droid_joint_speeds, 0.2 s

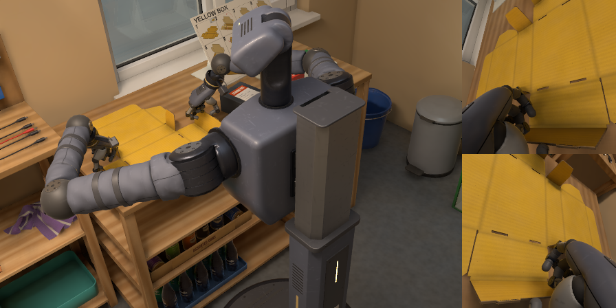R joints 72 41 -78 91 75 -61 -15, 584 -145 56, 6 -20 -98, 48 86 -15, 25, tips 16 20 105, 16 76 107, 6 44 75, -10 40 66, -22 39 60. L joints 69 54 -74 91 83 -60 -28, 579 256 57, 5 20 -98, -51 85 15, 25, tips 17 -20 105, 16 -77 108, 6 -44 74, -10 -40 66, -22 -39 60. Torso joints 600. Base. Camera -693 670 1064, 64 -46 -62, -62 -78 -6

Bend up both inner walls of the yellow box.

[0.25, -0.42, -0.25, -0.07, -0.43, -0.54, 0.36, 0.73, -0.001, -0.005, 0.003, 0.000, 0.000, 0.000, 0.000, 0.000, 0.000, 0.000, 0.000, 0.000, 0.000, 0.000, 0.000, 0.23, -0.31, -0.25, 0.16, -0.72, -0.44, 0.56, 0.74, 0.002, 0.006, 0.002, 0.000, 0.000, 0.000, 0.000, 0.000, 0.000, 0.000, 0.000, 0.000, 0.000, 0.000, 0.000, 0.000, 0.000, 0.000, 0.00]
